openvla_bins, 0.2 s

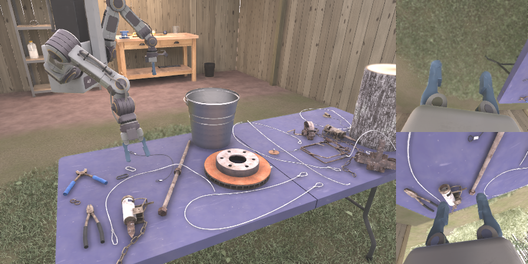R -212 82 958, 24 96 12, 93 -26 26, 52. L -271 -371 1678, 4 92 40, 19 38 -90, 72. Base. Camera 639, 0 -90 -43

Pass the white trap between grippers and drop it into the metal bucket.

118 153 105 122 128 140 184 128 128 128 128 128 128 255 128 128 128
